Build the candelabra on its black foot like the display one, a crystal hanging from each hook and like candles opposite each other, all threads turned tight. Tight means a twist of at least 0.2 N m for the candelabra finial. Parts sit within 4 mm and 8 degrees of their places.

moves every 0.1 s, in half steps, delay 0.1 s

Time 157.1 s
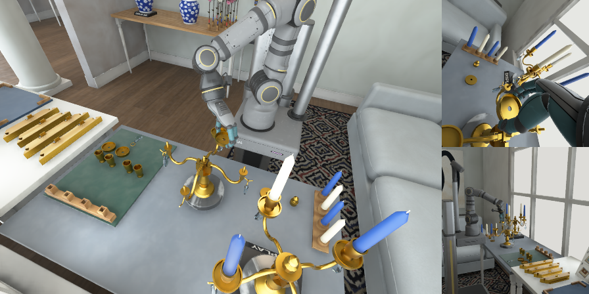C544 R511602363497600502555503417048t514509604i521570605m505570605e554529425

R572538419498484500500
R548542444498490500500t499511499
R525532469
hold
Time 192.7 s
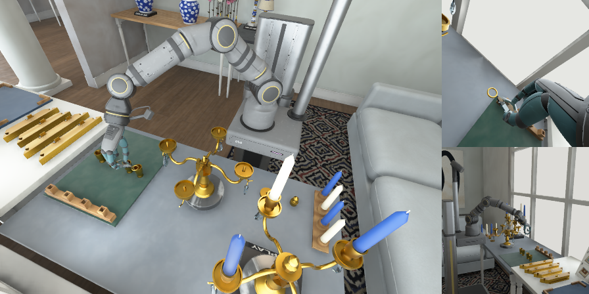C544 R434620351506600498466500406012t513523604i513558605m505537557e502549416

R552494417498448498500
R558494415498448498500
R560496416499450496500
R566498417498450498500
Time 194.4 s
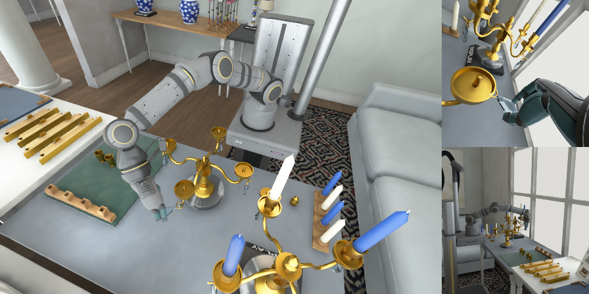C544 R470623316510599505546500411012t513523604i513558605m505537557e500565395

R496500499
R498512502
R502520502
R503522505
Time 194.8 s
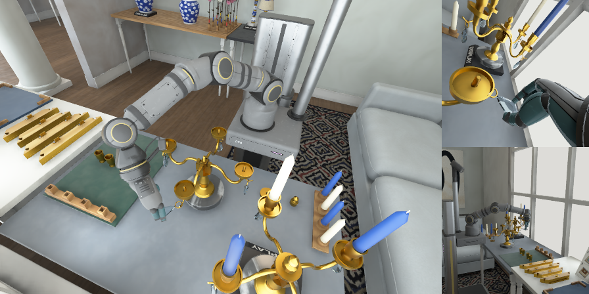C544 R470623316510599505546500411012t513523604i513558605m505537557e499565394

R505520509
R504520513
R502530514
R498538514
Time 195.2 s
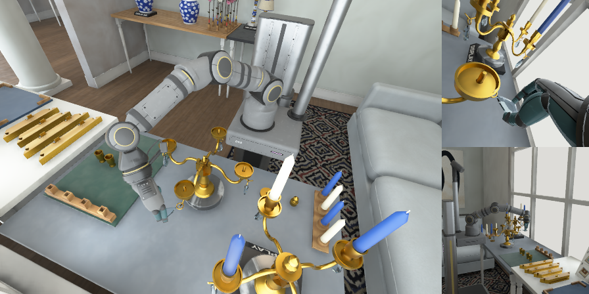C544 R470626317510599505546500411012t513523604i513558605m505537557e499565395

R500542512
R505540511
R511536510
R517534508
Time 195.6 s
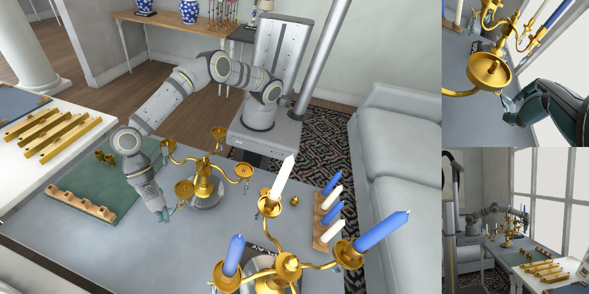C544 R470631319510599505546500411012t513523604i513558605m505537557e498565397

R519530511
R521528511
R522524513t499504499
R524520514
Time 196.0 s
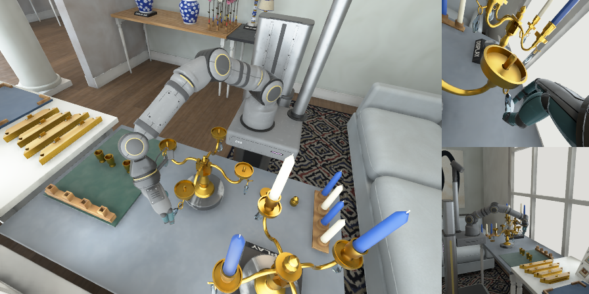C544 R473636320510599505546500411012t513523604i513558605m505537557e498564398

R519514511
hold
hold
hold
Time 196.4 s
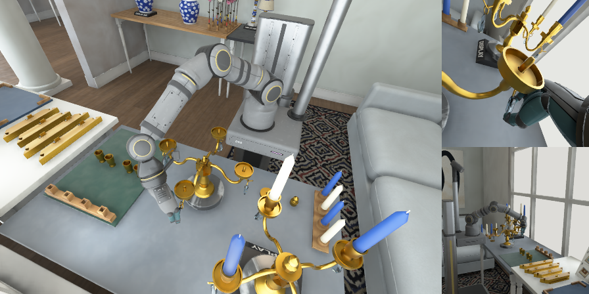C544 R476638322510599505546500411012t512523604i513558605m505537557e498562400

hold
Rt500502500i500498500
Rt501500500i500499500
Rt500499500i500501500
R500502498500502500500t500498500i500502500
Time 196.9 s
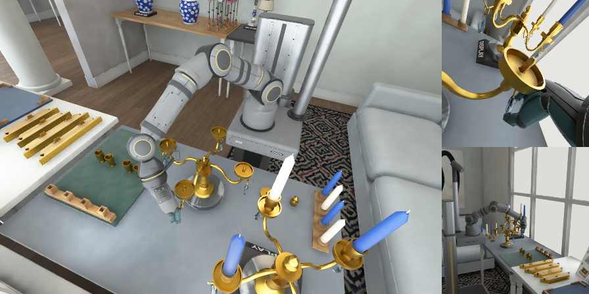C544 R476639322510599505546500411013t512523604i513559605m505537557e498562400

Rt500498500i500503500
R496502497t500497500i500503500
R481496489t500492500i500506500m500500502
R464488481500498500500i500504500m500499504
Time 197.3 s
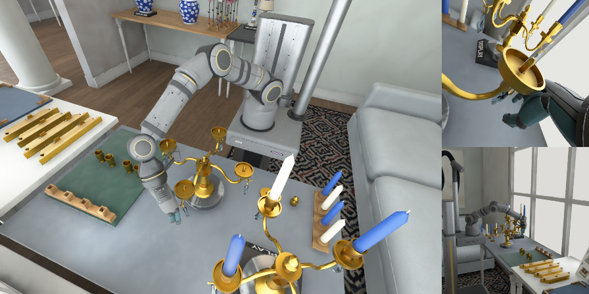C544 R476638322510599505545500411016t512521604i513561606m505537557e498562400

R466488481
R478494487t500497500m500500503
hold
hold
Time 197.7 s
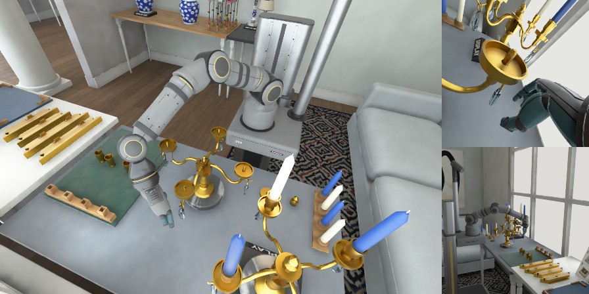C544 R472637319510599505546500411024t512514604i513566605m505536561e497566397

hold
hold
hold
hold
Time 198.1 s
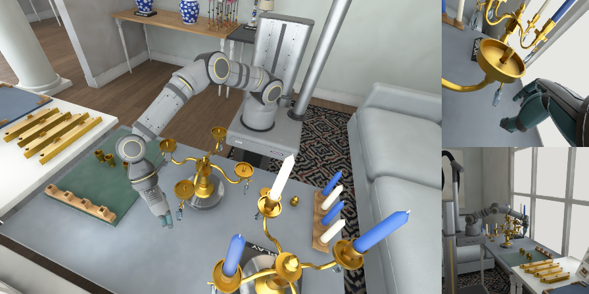C544 R471637319510599505546500411026t512513604i513566605m505537562e497566397

Rt500496501i501505501m500500506
Rt500489501i503513501m499507524
Rt500482500i505518500m499529539
Rt501481498i505515498m500549534
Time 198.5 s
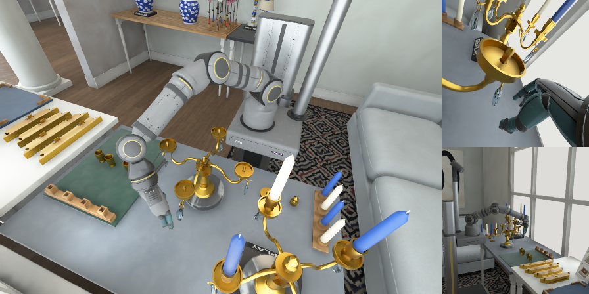C544 R471637319510599505546500411033t512508605i514572607m505537571e497566397

Ri505511498m501540519
Rm502525503
Rm501512500
hold
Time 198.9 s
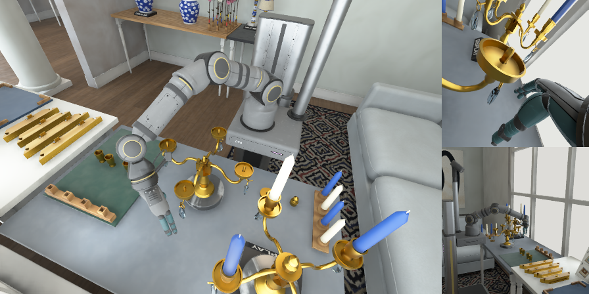C544 R471637319510599505546500411081t513490604i519586605m505583606e497566397

hold
hold
hold
hold
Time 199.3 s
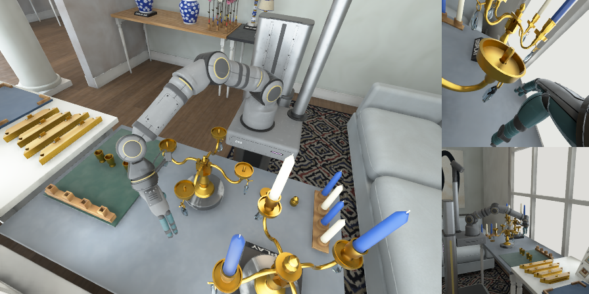C544 R471637319510599505546500411081t513490603i520588605m505590605e497566397

hold
hold
hold
hold
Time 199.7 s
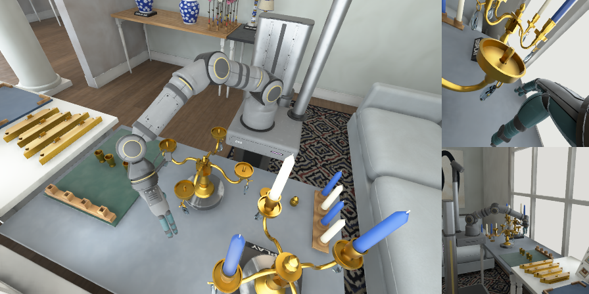C544 R471637319510599505546500411081t513490603i520588605m505590605e497566397

hold
hold
hold
hold
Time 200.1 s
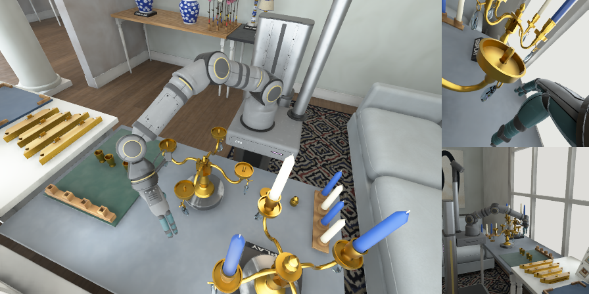C544 R471637319510599505546500411081t513490603i520588605m505590605e497566397

hold
hold
hold
hold
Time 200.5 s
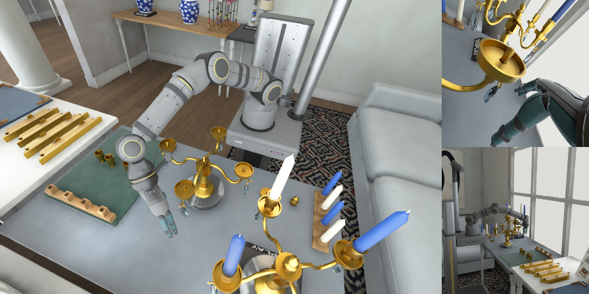C544 R471637319510599505546500411081t513490603i520588605m505590605e497566397

hold
hold
hold
hold
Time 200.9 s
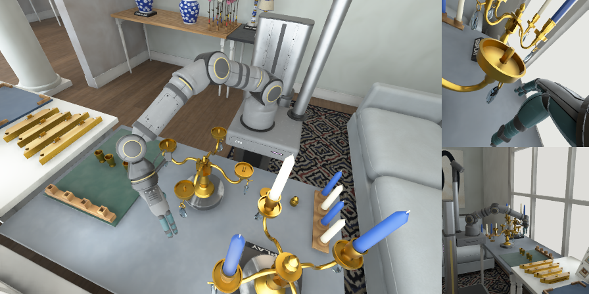C544 R471637319510599505546500411081t513490603i520588605m505590605e497566397

hold
hold
hold
hold
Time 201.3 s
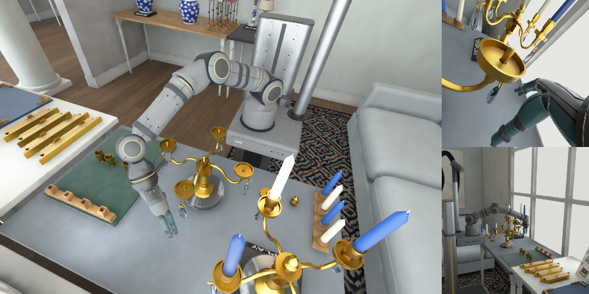C544 R471637319510599505546500411081t513490603i520588605m505590605e497566397

hold
R485490522500500502500t500503501i500496501m500496500
R467478548t500509501i500490500m500491499
R444478579497502504500t500511501i500489500m500489500
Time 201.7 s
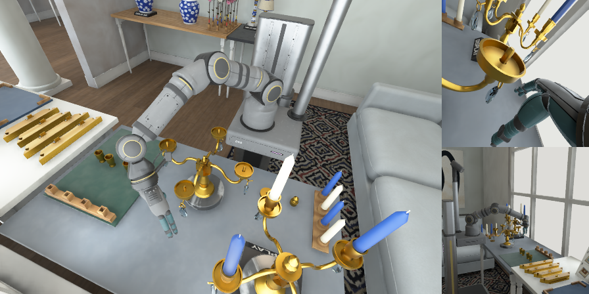C544 R471637319510599505546500411081t513490603i520586605m505589605e497566397

R431488601497502506500t500512500m500488500
R421500614497504506500t499511500i500492499m500488500
R418508620497504506500t499512500i500489500m500488500
R416510621497504506500t500503500i500499500m500499500
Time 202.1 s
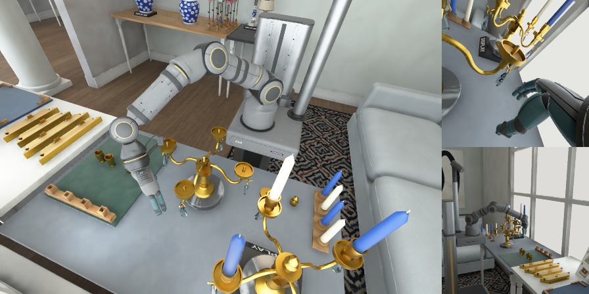C544 R463634331507600504545500411060t513503605i520575605m505576605e495562405

R416514621497502506500t501509500i500497500m500497500
R416516621497502508500t500503500i500496500m500496500
R418522622t500504500i500495500
R419528618499502506500t500503500i500498500m500498500
